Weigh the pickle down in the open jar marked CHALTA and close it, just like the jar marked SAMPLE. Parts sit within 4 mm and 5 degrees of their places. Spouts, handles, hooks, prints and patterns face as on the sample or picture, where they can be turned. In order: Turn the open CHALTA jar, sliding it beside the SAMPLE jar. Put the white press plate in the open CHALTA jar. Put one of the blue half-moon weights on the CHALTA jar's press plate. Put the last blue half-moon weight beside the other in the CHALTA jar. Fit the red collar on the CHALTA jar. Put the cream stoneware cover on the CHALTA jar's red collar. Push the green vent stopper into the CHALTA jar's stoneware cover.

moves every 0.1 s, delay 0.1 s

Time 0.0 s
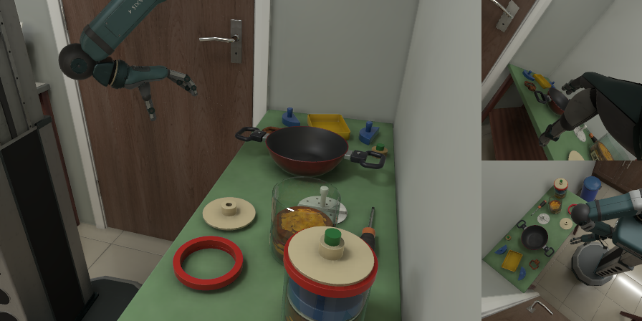C528 R457585483542588522582453532096t515488623i521606624m504606625e470489484

hold
B500500503
B498500511
B496500524
B494500536
B493500546
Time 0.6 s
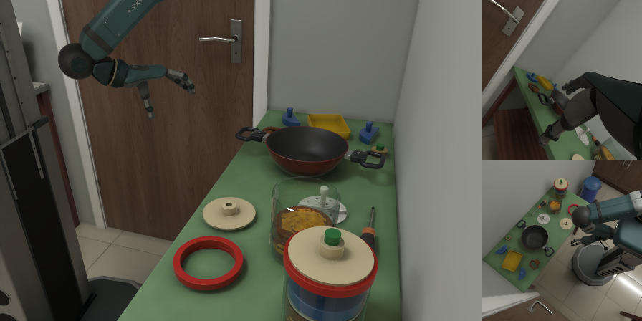C528 R455585486541588524580453536096t515488623i521606624m504606625e468489487

B492500554
R500500500 B491499562
B489499569
R499500501 B488499573
B488499576
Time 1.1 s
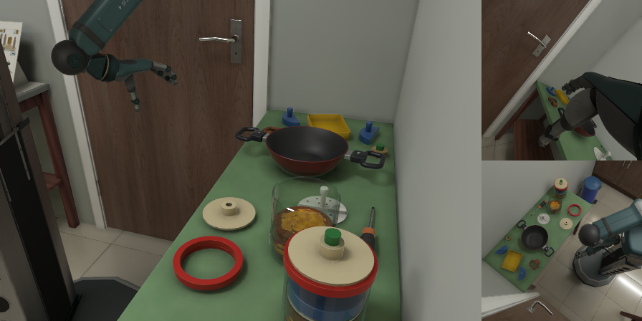C528 R440585503534588533570453553096t515488623i521606624m504606625e454489505

B488499578
R500500499500500500500 B488499577
B489499574
B489499570
B490499565
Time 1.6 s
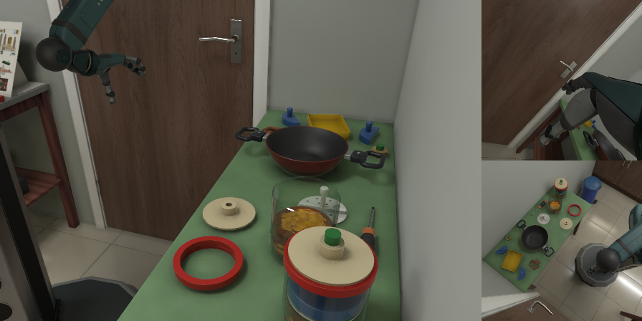C528 R416585519524588541552453571096t515488623i521606624m504606625e429489525

B491499558
B493499549
B494499539
B495500529
B497500517
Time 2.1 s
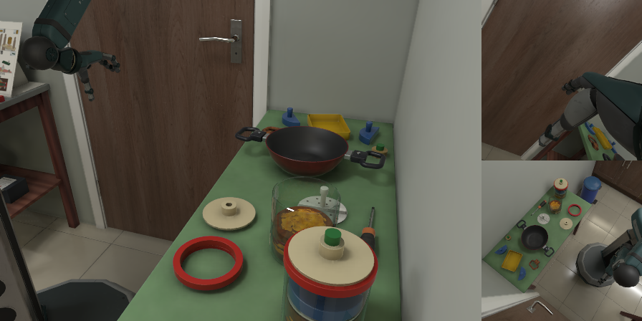C528 R399585525515588545537453580096t515488623i521606624m504606625e409489534

R501499500 B501500507
B509500501
B522500499
B537500500
B548500501
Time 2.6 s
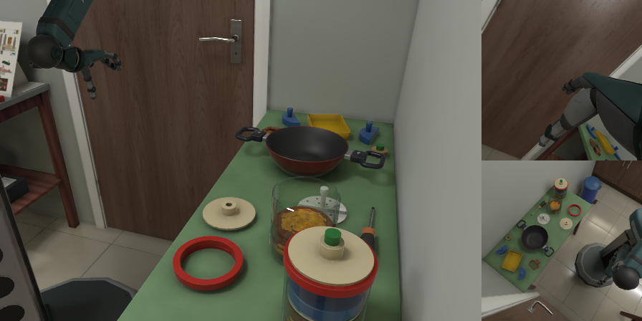C528 R402585529515588546536452580096t515488623i521606624m504606625e409489538

R502501501 B555500500
B558500500
B557500500
B551500500
B541500500
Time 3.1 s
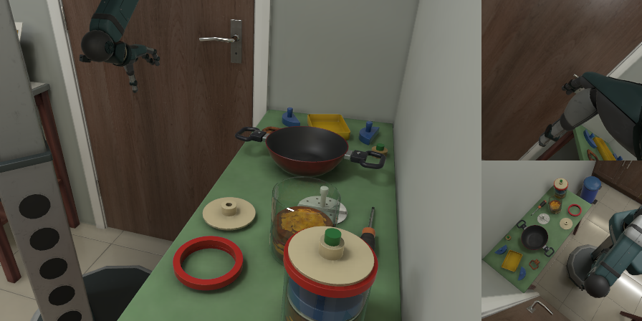C528 R431585547514588545536453581096t515488623i521606624m504606625e439489556

B529500500
B514500500
hold
hold
hold
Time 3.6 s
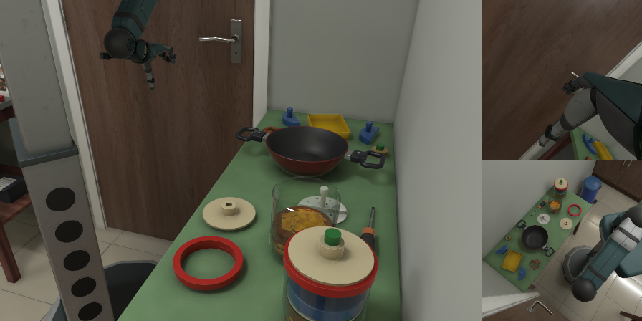C528 R437585551514588545536453581096t515488623i521606624m504606625e445489560

hold
hold
hold
hold
hold
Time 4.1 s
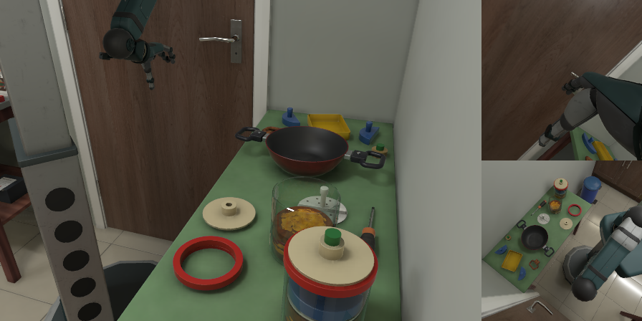C528 R437585550515588545536453580096t515488623i521606624m504606625e445489560

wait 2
Ri501500500
Ri502500500m501500500
Rm502500500
Rm502500500
hold
Ri501500500
hold
Rt500502501i501497501m500498500
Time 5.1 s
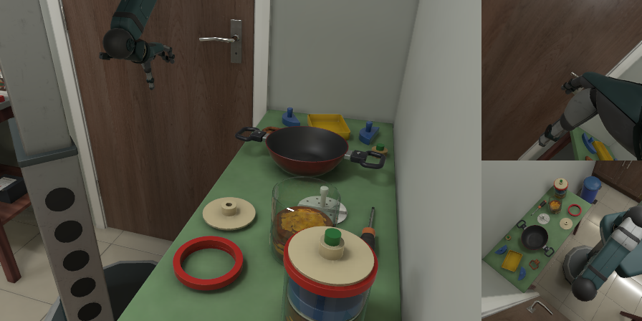C528 R437585550515588545536453580096t515488623i524605624m506606625e445489560

R504495502500502501500t500511501i500485501m500488500
R511489505500504502500t500512501
R520488500500509503500t500512501i500488500m500488500
R528491489500514504500t500509501i500490500m500488500
R531494481500517504500i500489500m500488500
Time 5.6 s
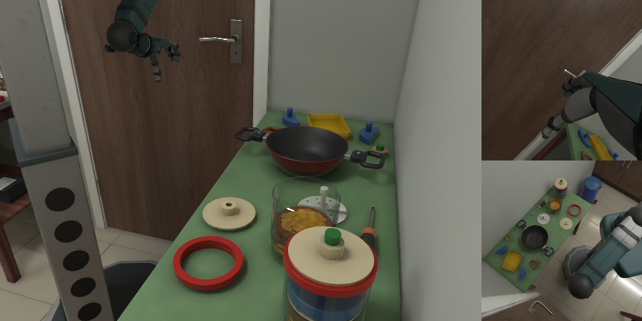C528 R443581551516589544545454577075t515501626i524590625m506593625e450484559

R532497478500518504500t500502498i500489500m500488500
R531498476500518504500t500506499i500489500m500488500
R530499474501518503500t500508499i500488500m500488500
R529499473501518503500t500510500i500487500m500488500
R528499472501518503500t500511500i500489500m500488500
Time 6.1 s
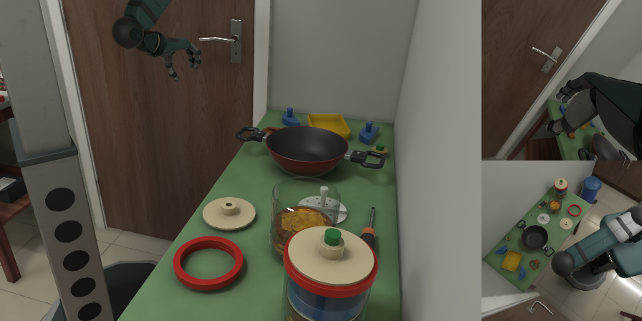C528 R460580538523590538571458556048t515510624i524572626m506574625e471482546

R527499472501518503500t500511500m500495500
R527499471501518503500t500511500m500495500
R527499470501518503500t500511500m500496500
R526499468501518503500t500502500i500498500m500498500
R526499467501518502500t501510498i499494498m500493498
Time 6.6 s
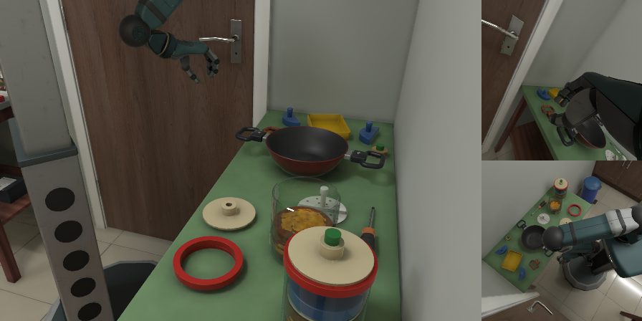C528 R475580523529590532588462528023t515525625i524563626m506564626e488479526

R525499466502518502500t500505500i500500499m500499500
R525499465502518502500t501513497i499495498m500494498
R524499464502518502500t499499501i501503501m500502501
R524498462502518502500t499499501
R523499460502518502500
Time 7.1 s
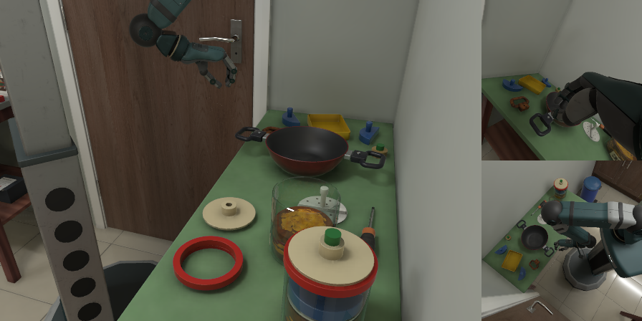C528 R489579504534591525594466495012t516533624i524560625m506560625e498473502

R523499458503518502500
R522498456503518502500i500501500
R522498455503518502500
R523499453504518502500
R522499451504517502500
